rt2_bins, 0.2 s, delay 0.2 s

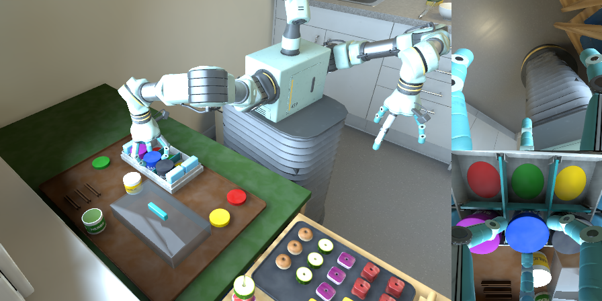R -55 -562 844, 1 3 -100, 95 -32 0, 60, tips 0 -37 146, 34 19 146, -32 19 146. L 452 -12 946, 0 0 -100, 0 -100 0, 142, tips 0 82 147, 71 -41 147, -71 -41 147. Base. Camera 756 -896 1547, -60 48 -63, 64 77 -2

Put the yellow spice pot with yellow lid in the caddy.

0 128 128 128 128 128 128 139 128 128 128 128 128 128 126 128 128 128 128 128 128 128 128 0 128 128 128 128 128 128 128 128 128 128 128 128
